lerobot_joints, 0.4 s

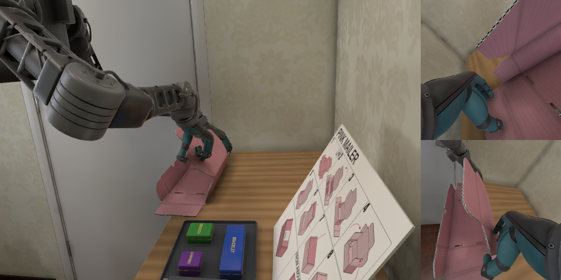R joints 49 41 -81 112 44 -60 39, 413 -53 937, -23 -3 -97, 78 59 -21, 34, tips 15 13 110, 15 80 111, 6 44 74, -10 40 66. L joints 2 29 -19 93 24 -50 6, 513 265 835, -2 1 -100, -97 23 2, 52, tips 16 -6 124, 21 -70 123, 4 -76 123, -12 -82 122. Torso joints 658. Base. Camera 397 -1003 1283, 7 96 -28, 99 -10 -7
{"right_j1.pos": 48.5, "right_j2.pos": 41.3, "right_j3.pos": -80.8, "right_j4.pos": 112.0, "right_j5.pos": 44.3, "right_j6.pos": -60.4, "right_j7.pos": 39.2, "right_grip.pos": 35, "right_thumb_x.pos": 15.4, "right_thumb_y.pos": 13.1, "right_thumb_z.pos": 109.8, "right_index_x.pos": 15.1, "right_index_y.pos": 80.5, "right_index_z.pos": 110.6, "right_middle_x.pos": 6.3, "right_middle_y.pos": 43.6, "right_middle_z.pos": 74.5, "right_ring_x.pos": -9.8, "right_ring_y.pos": 40.3, "right_ring_z.pos": 66.1, "left_j1.pos": 2.1, "left_j2.pos": 28.8, "left_j3.pos": -18.8, "left_j4.pos": 93.2, "left_j5.pos": 24.3, "left_j6.pos": -50.2, "left_j7.pos": 5.9, "left_grip.pos": 54, "left_thumb_x.pos": 15.8, "left_thumb_y.pos": -6.0, "left_thumb_z.pos": 123.7, "left_index_x.pos": 20.8, "left_index_y.pos": -70.3, "left_index_z.pos": 122.7, "left_middle_x.pos": 4.4, "left_middle_y.pos": -76.4, "left_middle_z.pos": 122.9, "left_ring_x.pos": -12.2, "left_ring_y.pos": -82.5, "left_ring_z.pos": 121.7, "t1.pos": 657.7, "forward.pos": 0.0, "left.pos": 0.0, "turn_left.pos": 0.0}

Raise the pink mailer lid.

{"right_j1.pos": 39.7, "right_j2.pos": 44.2, "right_j3.pos": -82.2, "right_j4.pos": 120.5, "right_j5.pos": 22.3, "right_j6.pos": -57.8, "right_j7.pos": 52.1, "right_grip.pos": 34, "right_thumb_x.pos": 15.0, "right_thumb_y.pos": 12.9, "right_thumb_z.pos": 109.0, "right_index_x.pos": 15.3, "right_index_y.pos": 79.8, "right_index_z.pos": 110.9, "right_middle_x.pos": 6.3, "right_middle_y.pos": 43.5, "right_middle_z.pos": 74.5, "right_ring_x.pos": -9.8, "right_ring_y.pos": 40.2, "right_ring_z.pos": 66.2, "left_j1.pos": 1.8, "left_j2.pos": 27.9, "left_j3.pos": -19.8, "left_j4.pos": 90.5, "left_j5.pos": 23.2, "left_j6.pos": -49.4, "left_j7.pos": 5.7, "left_grip.pos": 56, "left_thumb_x.pos": 15.5, "left_thumb_y.pos": -13.2, "left_thumb_z.pos": 123.8, "left_index_x.pos": 20.8, "left_index_y.pos": -80.6, "left_index_z.pos": 125.7, "left_middle_x.pos": 3.5, "left_middle_y.pos": -81.9, "left_middle_z.pos": 125.3, "left_ring_x.pos": -12.2, "left_ring_y.pos": -82.0, "left_ring_z.pos": 121.7, "t1.pos": 656.8, "forward.pos": -0.2, "left.pos": 0.0, "turn_left.pos": 0.0}
